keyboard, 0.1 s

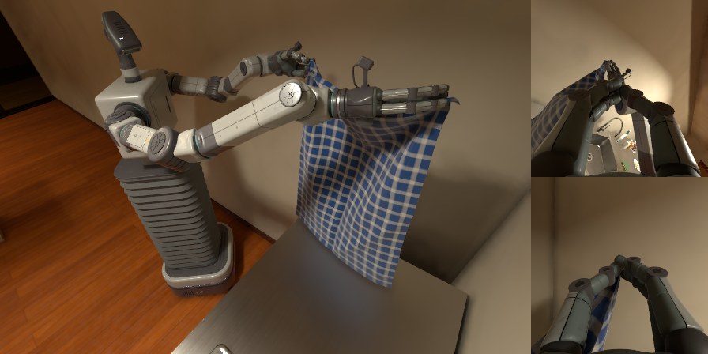R 288 179 422, 89 -21 -41, -45 -25 -85, 0, tips 0 -5 146, 12 1 146, -12 9 148. L 107 197 742, 48 -21 -85, -64 -75 -18, 0, tips 0 9 146, 12 -5 147, -12 -4 147. Camera 1747, -4 63 77, 100 6 0

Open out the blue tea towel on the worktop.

R> a8 f8 s13 e1 L> a12 f5 s10 e2
